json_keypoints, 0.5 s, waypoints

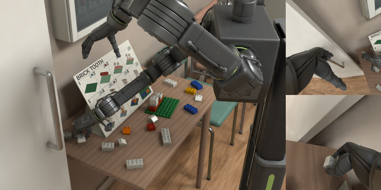R 621 -100 41, 23 -14 -96, 93 32 18, 18, tips 12 16 104, 12 56 105, 6 37 57, -8 35 51, -18 34 46. L 472 54 517, 0 0 -100, -100 0 0, 81, tips 13 10 103, 18 -89 104, 3 -90 105, -11 -90 102, -24 -88 86. Base. Camera 248 1093 1058, 8 -83 -55, -100 -10 0
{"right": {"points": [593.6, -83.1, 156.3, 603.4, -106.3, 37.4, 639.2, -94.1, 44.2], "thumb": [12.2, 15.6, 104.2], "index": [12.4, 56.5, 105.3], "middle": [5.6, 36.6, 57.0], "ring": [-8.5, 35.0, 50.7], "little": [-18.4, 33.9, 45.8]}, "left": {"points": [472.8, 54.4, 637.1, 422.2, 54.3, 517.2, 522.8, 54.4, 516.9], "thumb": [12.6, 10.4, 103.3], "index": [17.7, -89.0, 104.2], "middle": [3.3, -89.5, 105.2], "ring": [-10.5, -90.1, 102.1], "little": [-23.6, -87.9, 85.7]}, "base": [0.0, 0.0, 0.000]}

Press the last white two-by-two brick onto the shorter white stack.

{"right": {"points": [471.7, -143.3, 195.7, 483.6, -167.0, 78.0, 507.5, -163.8, 82.4], "thumb": [12.0, 21.4, 103.3], "index": [12.9, 51.2, 104.3], "middle": [5.5, 36.6, 57.7], "ring": [-8.5, 35.2, 50.6], "little": [-18.1, 33.9, 45.7]}, "left": {"points": [471.7, 53.3, 637.4, 421.2, 53.5, 517.5, 521.8, 53.5, 517.3]}, "base": [-0.3, -0.4, 0.000]}
